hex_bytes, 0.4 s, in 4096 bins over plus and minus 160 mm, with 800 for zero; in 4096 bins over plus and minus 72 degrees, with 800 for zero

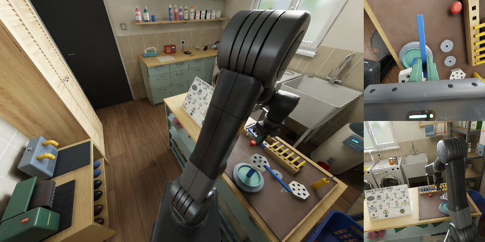R 383 493 393, 1 100 1, 97 -1 24, 9. Base. Camera 712, 0 68 74, 100 0 0

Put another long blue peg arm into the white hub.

6D256A83580080469AFFE800800800
